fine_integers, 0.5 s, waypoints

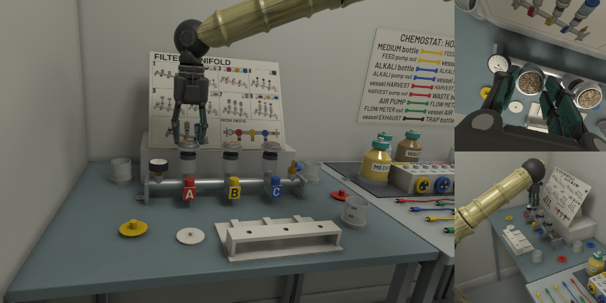R 867 -22 176, 0 0 -100, -35 -94 0, 48. Camera 215 298 362, 79 -54 -29, -54 -84 8
86687,-2193,17570,30877,-5621,23,4782

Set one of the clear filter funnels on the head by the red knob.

86650,-2166,19417,30921,-5628,143,4783
